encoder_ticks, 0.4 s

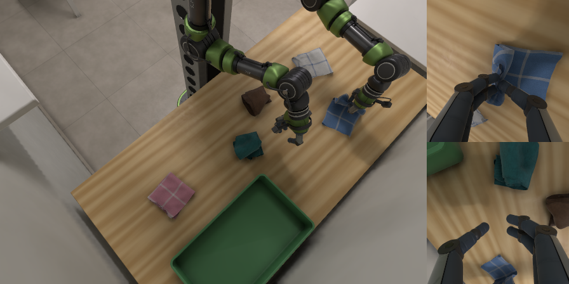R joints -1 -10 119 -15 -72 -157, 453 -243 905, 0 0 -100, -93 38 0, 29, tips 0 -24 145, 12 23 146, -12 22 146. L joints -20 24 70 18 -85 118, 582 50 857, -5 33 -94, 14 -93 -33, 0, tips 0 9 145, 12 -6 147, -12 -6 147. Torso joints 688. Base. Camera 454 -661 1750, -20 26 -94, 78 63 1
2038,1930,3405,1874,1232,261,29,0,-24,145,12,23,146,-12,22,146,1825,2322,2850,2252,1085,3393,0,0,9,145,12,-6,147,-12,-6,147,688,0,0,2048

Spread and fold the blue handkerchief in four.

2038,1930,3405,1874,1232,261,29,0,-24,145,12,23,146,-12,23,146,1758,2406,2652,2165,1166,3443,0,0,-16,130,12,15,136,-12,15,135,688,0,0,2048
